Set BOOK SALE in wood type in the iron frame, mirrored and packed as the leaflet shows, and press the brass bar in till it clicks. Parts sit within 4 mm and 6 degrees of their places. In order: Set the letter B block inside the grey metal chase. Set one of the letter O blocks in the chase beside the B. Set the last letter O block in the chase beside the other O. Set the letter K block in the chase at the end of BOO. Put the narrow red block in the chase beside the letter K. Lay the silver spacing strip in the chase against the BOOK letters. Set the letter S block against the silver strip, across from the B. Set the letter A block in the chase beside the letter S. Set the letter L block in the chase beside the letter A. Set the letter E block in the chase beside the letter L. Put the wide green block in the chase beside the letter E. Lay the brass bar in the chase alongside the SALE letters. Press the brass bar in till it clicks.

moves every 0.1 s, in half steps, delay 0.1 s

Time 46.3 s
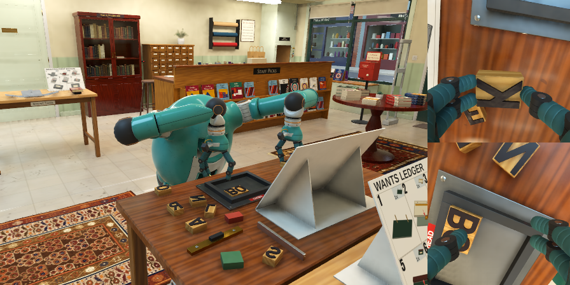C518 R499608513504600495409506540069t500456645i512543647m488543647e425569505 L573607543500600499434500575045t500532645i512469646m488469646e605556610

R384498510502424506500
R384498510504424504500
R384500510504424504500
R390506510502428504500
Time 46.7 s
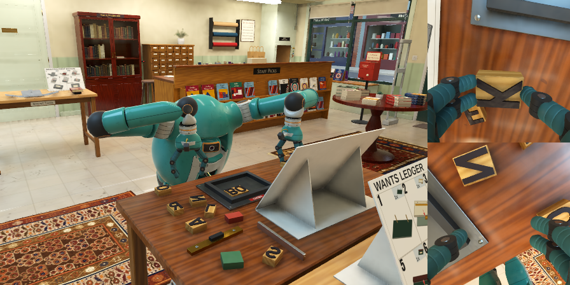C518 R474608515502600498401502485069t500456645i512543647m488543647e399565516 L573607543500600499434500575045t500532645i512469646m488469646e605556610

R422518507502444502500
R458526505502462502500e466484545
R484520501502480502500e487500516
R496506498
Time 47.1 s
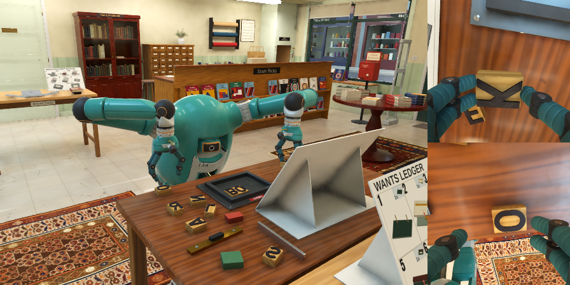C518 R457612516500600500416500446069t500456645i512543647m488543647e383557532 L573607543500600499434501575045t500532645i512469646m488469646e605556610

hold
hold
R490514496t500504500i500496500m500496500
R482528491498502500500t500505500i500495500m500495500
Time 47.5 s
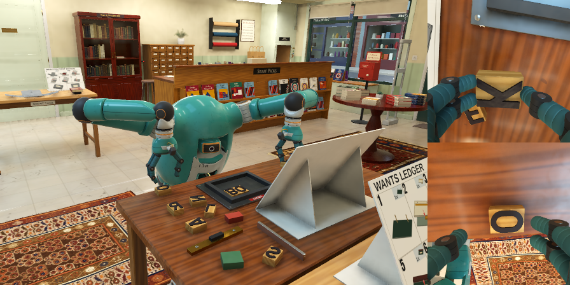C518 R456613516500600500418500443069t500456645i512543647m488543647e383558532 L573607543500600499434501575045t500532645i512469646m488469646e605556610

R484536491t500505500
R494538496t500505500i500495500m500495500
R498532498t500505500i500495500m500495500
R500522500t500505500i500495500m500495500
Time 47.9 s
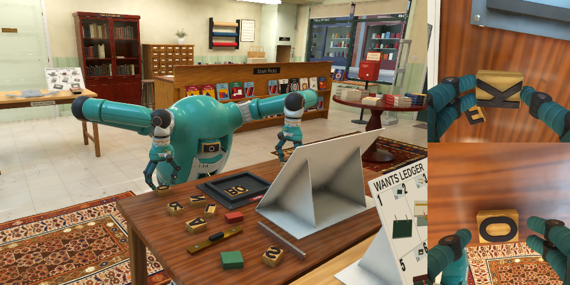C518 R453620515500600500417500444059t500461645i512538647m488538647e382557535 L573607543500600499434500575045t500532645i512469646m488469646e605556610

R500510500t500505500i500495500m500495500
Rt500505500i500495500m500495500
Rt500505500i500494500m500495500
Rt500501500i500499500m500499500
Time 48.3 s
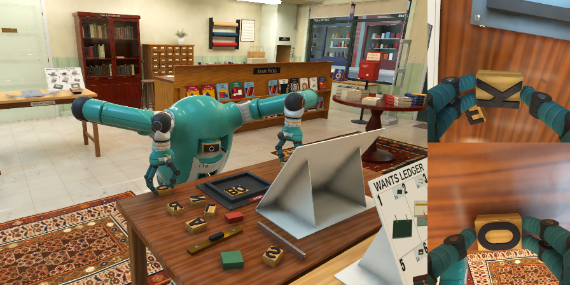C518 R454623515500600500417500444048t500467646i512533647m488533647e382557534 L573607543500600499434500575045t500532645i512469646m488469646e605556610

Rt500506499i500495499m500495499
Rt500513497i500491498m500490498
Rt500518495i500487497m500487497
Rm500487497
R500496500i500486497m500486497
R500478500t500517496
R504454500500506500500
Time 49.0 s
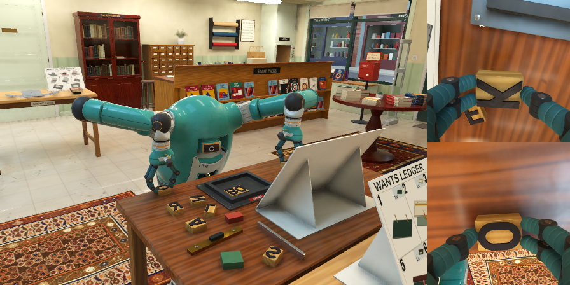C518 R454622515500600500417500444045t500469645i512532647m488532647e382557534 L573607543500600499434500575045t500532645i512469646m488469646e605556610

R530436501498528498500
R560434504498550498500
R590458503500560498500
R612488502500562498500e603540399
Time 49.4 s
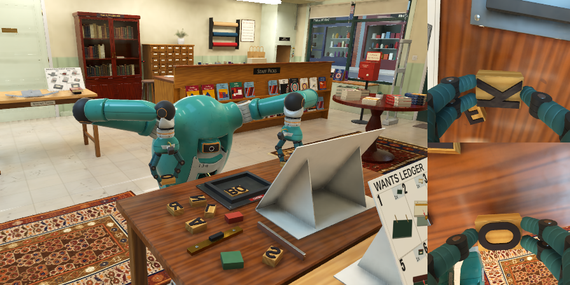C518 R460610515501600498408500462045t500469645i512531647m488532647e386559529 L573607543500600499434501575045t500532645i512469646m488469646e605556610

R622502504498564498500e619534408
R624500504496564496500
R622502504498564496500
R622502504498564494500
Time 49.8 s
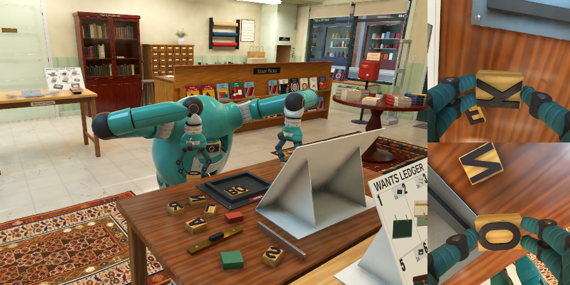C518 R481608516502600496400502501045t500469645i512531647m488532647e411567509 L573607543500600500434500575045t500532645i512469646m488469646e605556610

R622502504498566494500
R620502504498564494500
R620504504498564492500
R614506502498562492500
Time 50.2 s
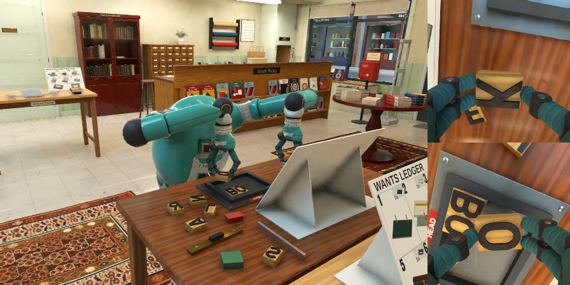C518 R511608517504600494415507552045t500469645i512531647m488532647e438570503 L573607543500600500434500575045t500532645i512469646m488469646e605556610

R584516501498548494500
R548524500500532496500
R520518499500516496500
hold
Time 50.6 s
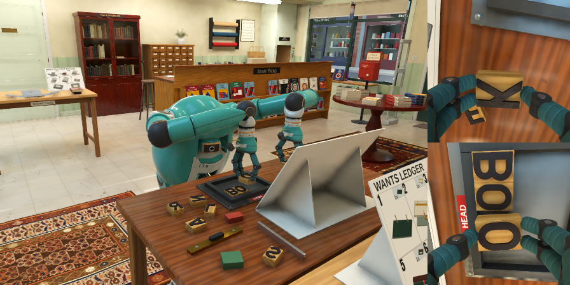C518 R530611518505599492439510579045t500469645i512531647m488532647e456571504 L573607543500600499434500575045t500532645i512469646m488469646e605556610

hold
R500500500
R500502500
R502512498502498500500
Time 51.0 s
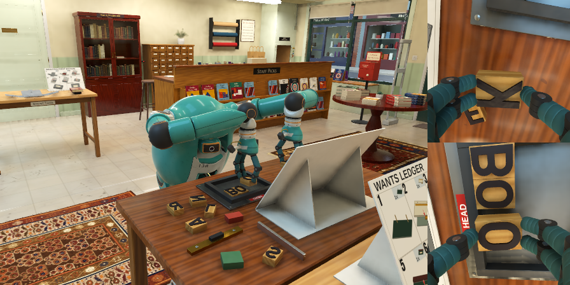C518 R531612518506599491441511580045t500469645i512531647m488532647e456571504 L573607543500600499434500575045t500532645i512469646m488469646e605556610

R502522496504498502500
R500528496
R500526496
R498520498
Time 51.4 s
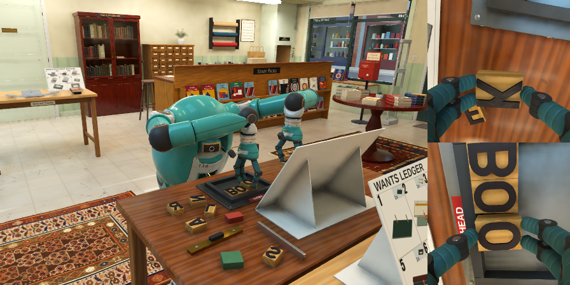C518 R531617517506600493440509580045t500469645i512531647m488532647e456574504 L573607543500600499434500575045t500532645i512469646m488469646e605556610

R498514498e498498500
R498508496
R498502494
hold
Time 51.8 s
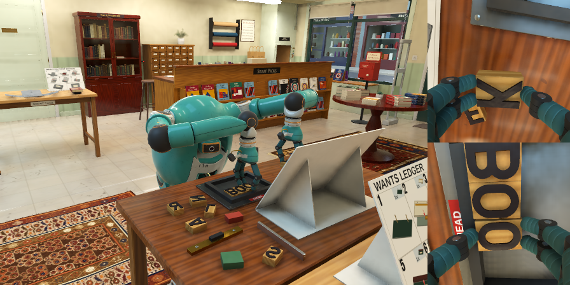C518 R531619517506600493440509580045t500469645i512531647m488532647e455574504 L573607543500600499434500575045t500532645i512469646m488469646e605556610

hold
R498502498500500502500
hold
Rt500513497i500489498m500489498
R500502498t500504499i500496499m500496499
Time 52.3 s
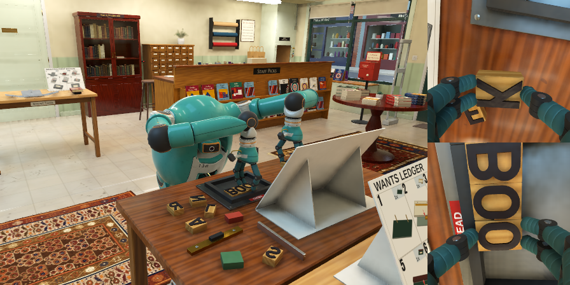C518 R531619517505600493440509580046t500469645i512532647m488532647e455574504 L573607543500600499434500575045t500532645i512469646m488469646e605556610

Rt500499500i500501500m500501500
R500500498t500498500i500502500m500502500
R500498498t500497500i500503500m500503500
R502494498t500496500i500504500m500504500
R502490500t500489500i500510500m500510500
R500482502i500508500m500508500
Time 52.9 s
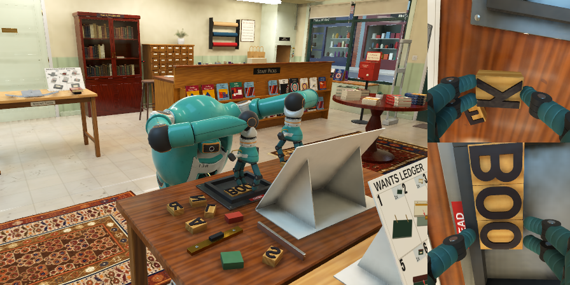C518 R531619516505600493440508580054t500465645i512536647m488536647e456574504 L573607543500600499434500575045t500532645i512469646m488469646e605556610

R500476500
R498464494502498500500
R493456484502492500500
R482464453500464502500
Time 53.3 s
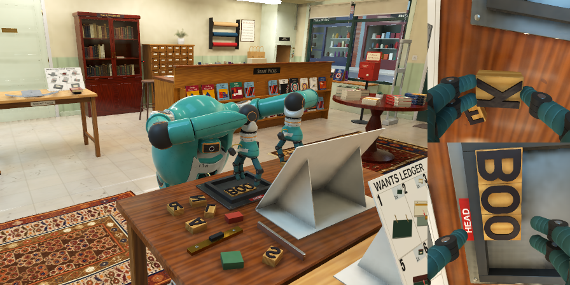C518 R530614516505600494440508579069t500456645i512543647m488543647e456571504 L573607543500600499434500575045t500532645i512469646m488469646e605556610

R469478421500434504500
R461492405500420506500
R461500401500418506500
R465502401502416504500
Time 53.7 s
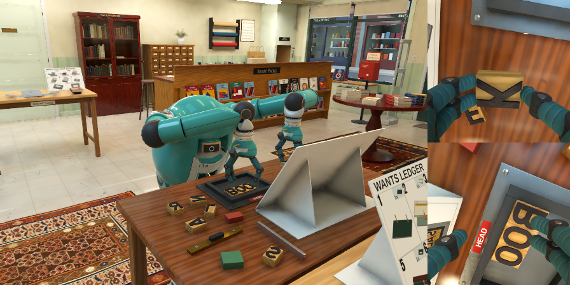C518 R525608501504600496413505549069t500456645i512543647m488543647e450570503 L573607543500600499434500575045t500532645i512469646m488469646e605556610

R467502401502416504500
R471506401500416504500
R477514407500420502500
R488524438500438502500
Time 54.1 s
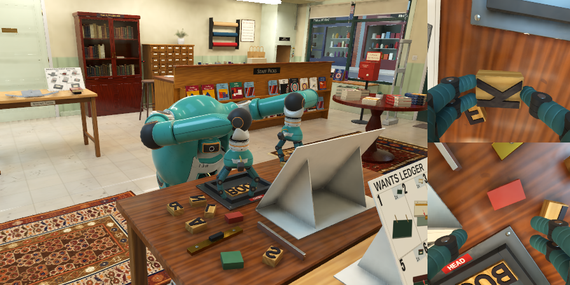C518 R519609479501600499401501489069t500456645i512543647m488543647e449571503 L573607543500600499434501575045t500532645i512469646m488469646e605556610

R495530468500458502500
R500522490498478500500
R500508498498492500500
hold
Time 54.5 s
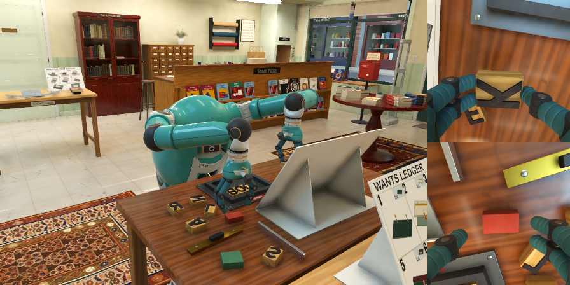C518 R517614470500600500410500457069t500456645i512543647m488543647e452573503 L573607543500600499434500575045t500532645i512469646m488469646e605556610

hold
R500512500t500505500i500496500m500496500 L494500496500484500500
R498524502i500495500m500495500 L486500492500466500500
R496532500t500505500 L474500487498444500500
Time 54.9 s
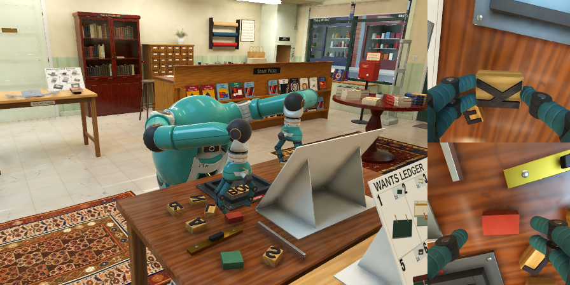C518 R517615470500600500410500456066t500458645i512541647m488541647e452574503 L572607542500600499428501570045t500532645i512469646m488469646e604556610

R496534500t500505500i500495500m500495500 L466500485496426500500
R498528500t500505500i500495500m500495500 L465502483496418500500
R500518500t500505500i500495500m500495500 L465502481498416500500e475480477
R500508502t500505500i500495500m500495500 L465500481498418502500
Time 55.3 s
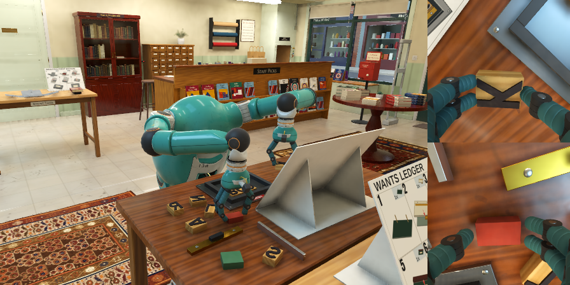C518 R516621470500600500410500456056t500463645i512537647m488536647e450577503 L567607539502600498405502530045t500532645i512469646m488469646e601555605

R500504502t500505500i500495500m500495500 L465500483496418502500
Rt500505500i500495500m500495500 L467500483494416502500
Rt500501500i500499500m500499500 L465500481494416502500
Rt500507499i500495499m500495499 L465502481496416504500e473482481
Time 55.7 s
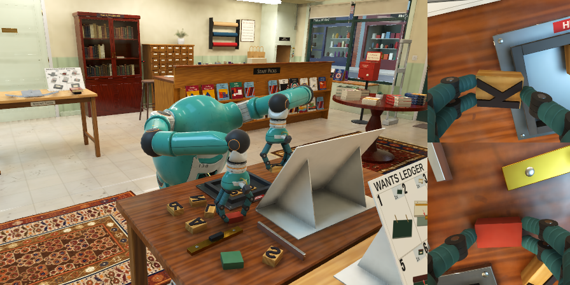C518 R516622470500600500410500456048t500467646i512532647m488532647e450577503 L558607535503600496408501462045t500532645i512469646m488469646e596551601

Rt500513497i500490498m500490498 L465502483496416504500
Rt500517495i500487497m500487497 L465500483494416504500
Ri500487497m500487497 L465500483494418504500
Rt500517496i500486497m500486497 L467500483494418504500
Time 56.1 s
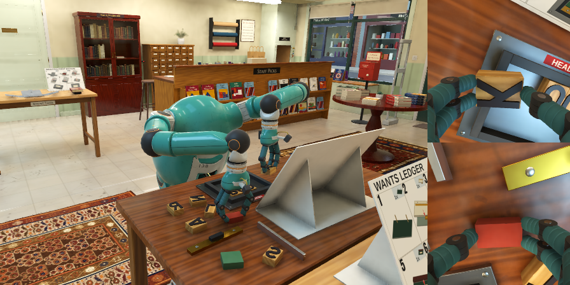C518 R516622470500600500410500456046t500469645i512532647m488532647e450578503 L552608531504600494441498419045t500532645i512469646m488469646e590548596

L467502481494418504500
L465502481494416506500e465484481
L465506483494416506500e465484483
L468514485492416506500e468486485
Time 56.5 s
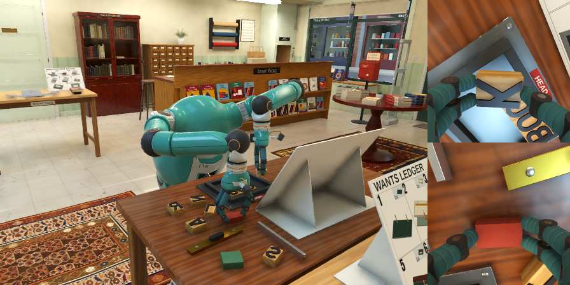C518 R517622470500600500410500456045t500469645i512532647m488532647e450578502 L543608526506600493507492401045t500532645i512469646m488469646e583545592

L476520487492420506500
L484520491494438504500
L492516496496458504500
L498508498498480502500
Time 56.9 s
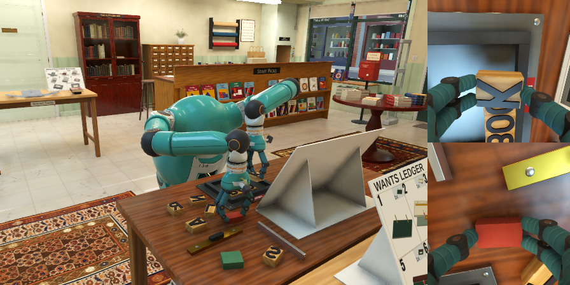C518 R516622470500600500410500456045t500469645i512532647m488532647e450577503 L539612524507599491556489418045t500532645i512469646m488469646e577543589

L500502500
L500500500500500500500
hold
R500498500 L500502500
R500484500 L504516500504504500500
R500468500 L506528500506506500500
